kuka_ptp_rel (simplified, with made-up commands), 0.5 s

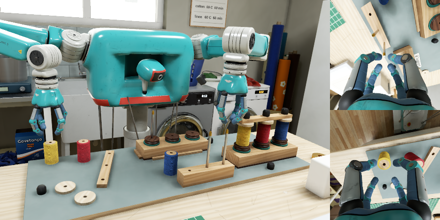R joints 56 97 -62 137 91 -76 19, 300 -368 124, 0 0 -100, 81 58 0, 50, tips 0 -32 123, 32 0 123, 0 32 123, -32 0 123. L joints 90 31 -69 68 -88 96 -104, 540 98 196, -1 0 -100, -94 -35 1, 22, tips 0 18 123, 18 0 123, 0 -18 123, -18 0 123. Torso joints 485. Base. Camera 1123 -358 422, -88 39 -28, 39 92 5

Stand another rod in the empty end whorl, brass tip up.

R: GRIP(49.8)
L: PTP_REL {A1 -2.55, A2 -0.75, A3 -1.27, A4 0.10, A5 -1.72, A6 -2.68, A7 -0.12}
L: GRIP(21.7)
